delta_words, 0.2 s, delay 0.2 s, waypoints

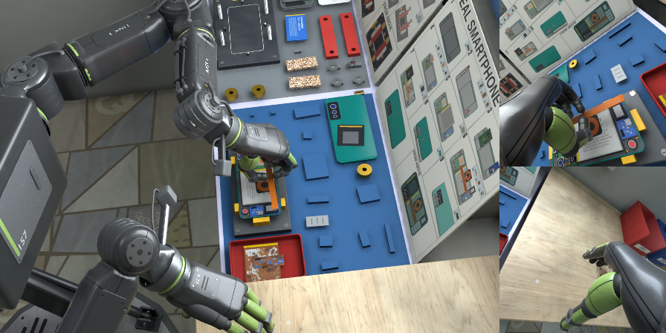R -136 1089 565, 0 100 0, 98 0 -21, 96, tips 15 -12 123, 21 106 124, 4 106 125, -13 107 122, -28 104 102. L -75 1217 910, 1 100 -1, -98 1 -20, 0, tips 17 -35 106, 18 -57 108, 6 -43 67, -10 -41 59, -22 -40 54. Base. Camera 1264, -7 79 61, 100 9 0

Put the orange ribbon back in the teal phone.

R right 0 tipaway 0 L left 37 down 14 away 21 cw 1 tipleft 1 close 1t500497499i500503499m500500500r500500500l500500500 B500500500
